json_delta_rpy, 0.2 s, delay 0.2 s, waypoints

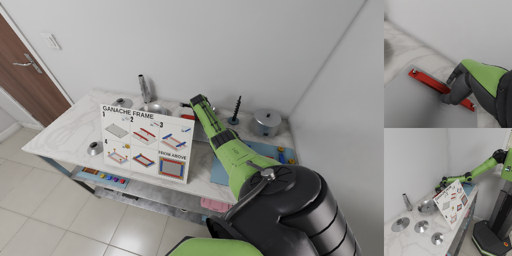R 630 -494 28, 4 3 -100, 61 -79 0, 19, tips 15 23 125, 15 71 125, 6 43 74, -10 40 66. Base. Head -38 48. Camera 112 -49 680, 53 -41 -74, -62 -79 0

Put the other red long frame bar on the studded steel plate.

{"arm": {"position": {"x": 0.0, "y": 0.0, "z": 50.0}, "rotation": {"roll": -1.0, "pitch": 0.3, "yaw": -0.3}, "thumb": {"thumb_x": -0.1, "thumb_y": 0.1, "thumb_z": 0.0}, "index": {"index_x": -0.2, "index_y": -0.4, "index_z": 0.0}, "middle": {"middle_x": -0.1, "middle_y": 0.2, "middle_z": 0.3}, "ring": {"ring_x": 0.0, "ring_y": 0.0, "ring_z": 0.1}}}
